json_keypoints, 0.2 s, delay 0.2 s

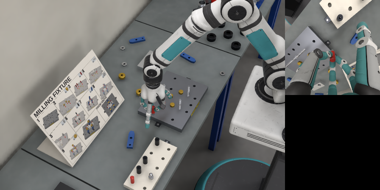R 504 161 135, 0 1 -100, 99 -12 0, 10, tips 0 -13 145, 96 -31 143, 8 11 146, -7 10 146, -91 -30 145. Base. Camera 43 1153 1497, 30 -58 -76, -90 -43 -2
{"arm": {"points": [504.1, 160.6, 254.5, 489.0, 163.1, 134.6, 518.6, 159.4, 134.5], "thumb": [0.0, -13.0, 145.4], "index": [95.8, -31.1, 142.5], "middle": [7.6, 10.8, 146.2], "ring": [-7.2, 10.3, 145.6], "little": [-90.6, -29.7, 144.6]}, "base": [0.0, 0.0, 0.000]}

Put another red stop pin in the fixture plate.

{"arm": {"points": [516.5, 67.8, 245.9, 506.7, 68.8, 125.9, 526.5, 66.1, 125.9], "thumb": [0.0, 5.0, 133.4], "index": [95.3, -30.9, 142.8], "middle": [-3.3, -4.3, 135.0], "ring": [3.6, -3.7, 134.8], "little": [-90.3, -29.7, 144.8]}, "base": [0.0, 0.1, 0.000]}
